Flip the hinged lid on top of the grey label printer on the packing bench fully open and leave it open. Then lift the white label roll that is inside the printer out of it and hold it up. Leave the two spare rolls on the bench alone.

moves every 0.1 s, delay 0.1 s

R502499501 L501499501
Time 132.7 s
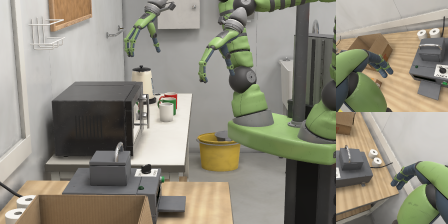C514 R477579799500600500423500436118t515472641i523610644m506610644e566524880 L539588707500600500577500564118t515527641i523390644m506390644e655523731

L501499501i499500500m500502500
Li497500500m499521499
Li495500500m498554481
Li494500500m500567457
R501499500 Li495500500m502549443
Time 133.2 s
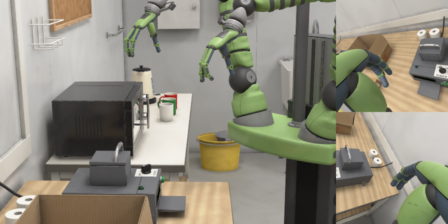C514 R477579799500600500423500436118t515472641i523610644m506610644e566524880 L539588707500600500577500564102t515528641i519390644m504432633e655523731

hold
hold
Lm500501494
Lt500499500i500501500
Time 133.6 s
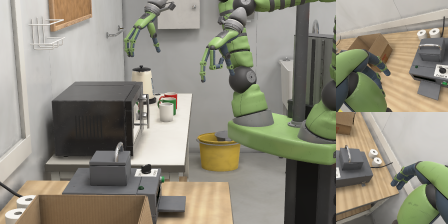C514 R477579799500600500423500436118t515472641i523610644m506610644e566524880 L539588707500600500577500564085t515528641i515390644m507466583e655523731

L497502500500501501500t500494502i500506500
L490506499499504503500t500489502i500512500
L481512498499507505500t500489504i500512500
L473517497498509506500t500488501i500512500
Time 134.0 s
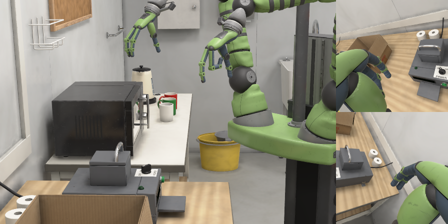C514 R477579799500600500423500436118t515472641i523610644m506610644e566524880 L537589707499600500578501563071t515519643i515399644m506466581e654523730

L468520496498510507500t500491499i500512500
L465522496497511508500t500495498i500512500
L463522496497512509500t500495500i500512500
L463522496497512509500t500494501i500512500
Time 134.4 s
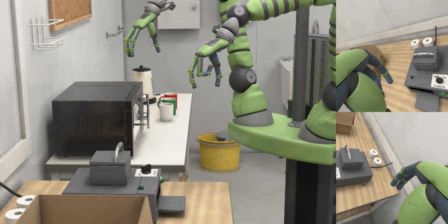C514 R477579799500600500423500436118t515472641i523610644m506610644e566524880 L527595705492600498584508554054t515509644i515414644m506466581e648524729

L463522496498512509500t500492499i500512500
L463522495498512509500t500492499i500512500
L463522496498512508500t500494501i500512500
L464522495498512508500t500490501i500505500
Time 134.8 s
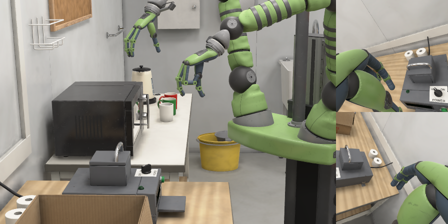C514 R477579799500600500423500436118t515472641i523610644m506610644e566524880 L514602704483598497589517543039t515502645i515430644m506466581e640526726

L464522496498512509500t500488501i500505500
L464523495498512509500t500488501
L463523495497512509500t499488501
L463523495497512509500t499498500i500504499m500501500
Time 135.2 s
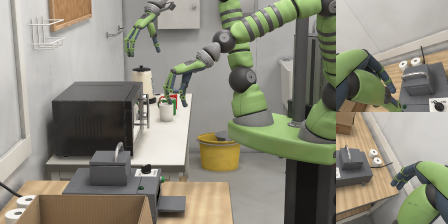C514 R477579799500600500423500436118t515472641i523610644m506610644e566524880 L503609702474597497592525531023t516490646i515436644m506465581e631530723

L463522495497512509500t499498501i500504499m500501497
L463522495498512509500t499495500i500499500m500501500
L463522494498512509500t499496500
L463523494498511508500t499497500
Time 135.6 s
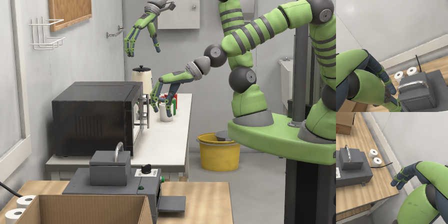C514 R477579799500600500423500436118t515472641i523610644m506610644e566524880 L490616701466594498592534518019t516486647i515438643m506465580e622536717

L463522494498511509500t499500500i500501500
L463523495498512509500t499497500i500504499m501501498
L463523495498512509500t499498500i499500500m501501501
L464523495498512508500i500501500m500501501
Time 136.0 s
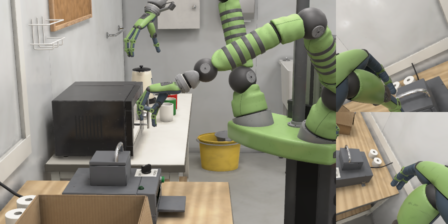C514 R477579799500600500423500436118t515472641i523610644m506610644e566524880 L478623699458591500591542506018t516485647i515439643m506465580e614546706

L467520494498511508500t498497500i500501500m500502498
L473516495498509507500t498500500i500499500m500502501
L481510495499506506500t498497500i500502499m500501499
L490505497t499496500m500501497
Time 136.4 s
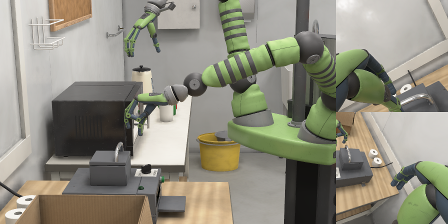C514 R477579799500600500423500436118t515472641i523610644m506610644e567524880 L467629697452588503588548495018t516485647i515438643m506465580e608564692

Lt499496500m500500496
Lm501500496
Lt499499500i500496501m500501502
Lm500501502
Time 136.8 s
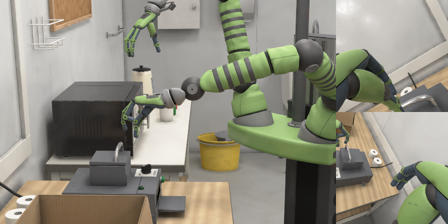C514 R477579799500600500423500436118t515472641i523610644m506610644e567524880 L465630697450587504586550493014t516482647i515440643m506464578e607570689

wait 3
L502498501
hold
hold
L502499501
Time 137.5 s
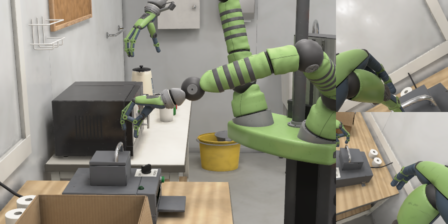C514 R477579799500600500423500436118t515472641i523610644m506610644e567524880 L466630697450586504586550493016t516482647i515437643m506465579e607570689

L502499501
hold
hold
L495504501
L488510502
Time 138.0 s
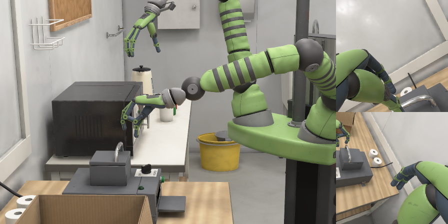C514 R477579799500600500423500436118t515472641i523610644m506610644e567524880 L466630697450586504586550493016t516482647i515437643m506465579e607570689

L479519503
L475525503
L477527503
L483527503t499498500i500502501m500502502
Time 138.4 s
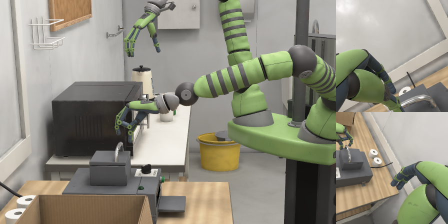C514 R477579799500600500423500436118t515472641i523610644m506610644e567524880 L460636698450587504586550493016t516482647i515437643m506465579e602575689

L490524502t499496500i500504501
L496521501i500505500
L499514500t499496500i500507500
L501507500t499496500i500506500
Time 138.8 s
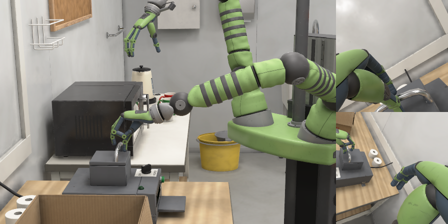C514 R477579799500600500423500436118t515472641i523610644m506610644e567524880 L456643698450587504586550493012t516480647i515440644m506466580e597580690

Lt499496500i500506500
L502500500i500507499
Lt499496499i500502499
hold
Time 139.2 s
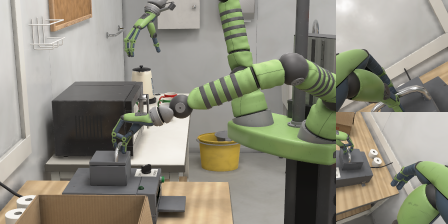C514 R477579799500600500423500436118t515472641i523610644m506610644e567524880 L456645698450586504586550493006t516478647i515446645m506466580e596581691

Lt499496499
Lt499495499
Lt499495499
Lt499495499
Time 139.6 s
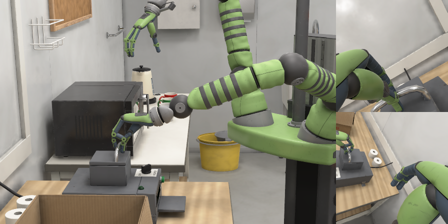C514 R477579799500600500423500436118t515472641i523610644m506610644e567524880 L456645698450587504586550493001t516471646i515446644m506466581e596581691

Lt499495499i500507497
L501497501t499484499i502518492m501500496
L498494501500500499500t500473497i503528486
L496488501500500498500t501470496i504529485m500500496
L491480502500500497500t501469495m500500496
L485472503499500496500m500500496
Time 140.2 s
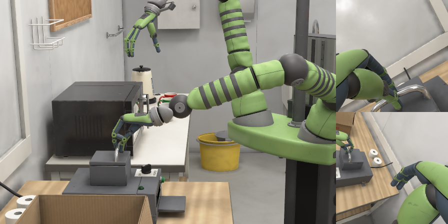C514 R477579799500600500423500436118t515472641i523610644m506610644e567524880 L456645698451587504587549493000t517468647i518449643m507465579e596581690

L478468503499500495500m500500496
L474472503499500494500
L469474503500500494500
L467478503499500494500m501500496
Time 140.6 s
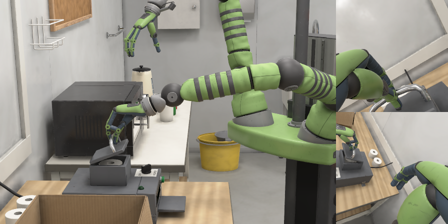C514 R477579799500600500423500436118t515472641i523610644m506610644e567524880 L450637699456590503589545492000t515465646i516448644m506465577e592586692

L469483503500500494500
L475488503
L484493502500499497500
hold
